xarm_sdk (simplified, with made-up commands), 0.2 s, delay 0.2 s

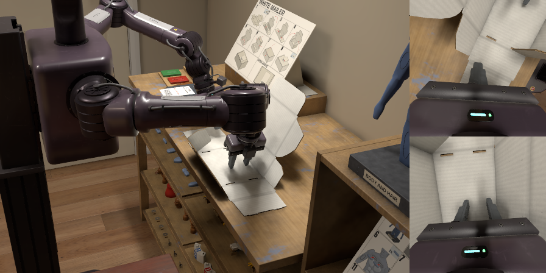R 504 -21 18, 1 38 -92, 100 -1 1, 40. L 518 181 45, 20 -37 -91, -94 -34 -6, 0. Base. Camera -90 -1219 829, 33 82 -48, 93 -37 1
right.set_servo_cartesian([504.3, -21.0, 17.6, 179.7, -22.4, 89.7])
right.set_gripper_position(306)
left.set_servo_cartesian([517.6, 180.5, 44.5, -175.9, -24.5, -71.6])
left.set_gripper_position(0)
base.move(0.0, 0.0, 0.0)

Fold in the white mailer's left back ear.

right.set_servo_cartesian([501.7, -21.3, 9.1, 179.9, -22.1, 89.8])
right.set_gripper_position(307)
left.set_servo_cartesian([610.0, 178.6, 44.2, -177.0, -30.3, -58.5])
